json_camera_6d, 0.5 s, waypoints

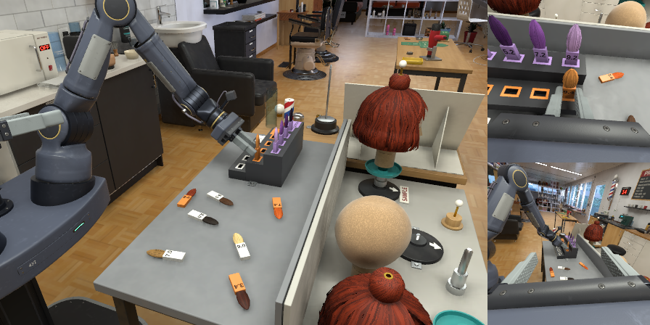R -323 -67 560, 62 -32 72, 77 5 -64, 110. L 28 -39 1048, 77 63 1, -36 45 -82, 21. Base. Camera 559, -2 -88 -48
{"right": {"position": [-0.323, -0.067, 0.560], "rotation": [-0.165, -0.946, -0.279, 0.768, 0.055, -0.638], "gripper": 0.110}, "left": {"position": [0.028, -0.039, 1.048], "rotation": [0.522, -0.628, -0.577, -0.362, 0.449, -0.817], "gripper": 0.021}, "base": [0.000, 0.000, 0.000]}

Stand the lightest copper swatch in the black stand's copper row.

{"right": {"position": [-0.323, -0.067, 0.560], "rotation": [-0.166, -0.946, -0.279, 0.768, 0.054, -0.639], "gripper": 0.110}, "left": {"position": [0.028, -0.033, 1.050], "rotation": [0.522, -0.628, -0.577, -0.361, 0.450, -0.817], "gripper": 0.001}, "base": [0.000, 0.000, 0.000]}
